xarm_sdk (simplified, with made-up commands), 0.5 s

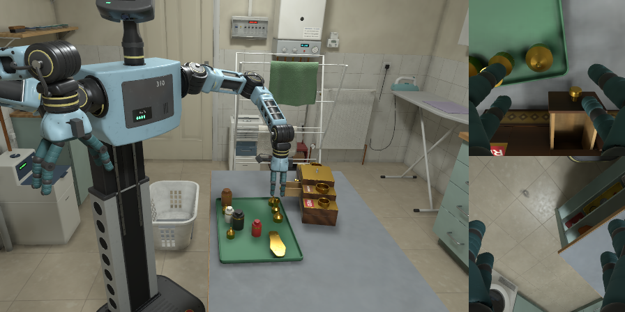R 328 -372 393, 0 0 -100, 0 100 0, 112, tips 19 -66 131, 19 66 131, -19 66 131, -19 -66 131. L 408 351 81, 0 0 -100, -52 86 0, 76, tips 19 46 131, 19 -46 131, -19 -46 131, -19 46 131. Base. Camera 936 -655 707, -54 74 -41, 80 60 4
right.set_servo_cartesian([327.7, -372.2, 392.7, 179.9, -0.2, -180.0])
right.set_gripper_position(850)
right.move_thumb(18.6, -65.8, 131.2)
right.move_index(18.6, 65.7, 131.2)
right.move_middle(-18.6, 65.7, 131.2)
right.move_ring(-18.6, -65.7, 131.2)
left.set_servo_cartesian([408.4, 350.6, 81.3, 179.7, 0.0, -148.8])
left.set_gripper_position(579)
left.move_thumb(18.9, 46.2, 130.9)
left.move_index(18.6, -46.1, 131.2)
left.move_middle(-18.6, -45.8, 131.3)
left.move_ring(-18.6, 45.7, 131.2)
base.move(0.0, 0.0, 0.0)

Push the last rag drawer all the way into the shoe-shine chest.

right.set_servo_cartesian([327.5, -372.2, 392.8, 179.9, -0.1, -180.0])
left.set_servo_cartesian([464.5, 383.5, 80.7, 179.9, 0.1, -148.9])
left.set_gripper_position(583)
left.move_thumb(18.8, 46.6, 130.8)
left.move_index(18.6, -46.6, 131.1)
left.move_middle(-18.6, -46.2, 131.2)
left.move_ring(-18.6, 46.7, 131.1)
base.move(-0.1, 0.0, 0.0)
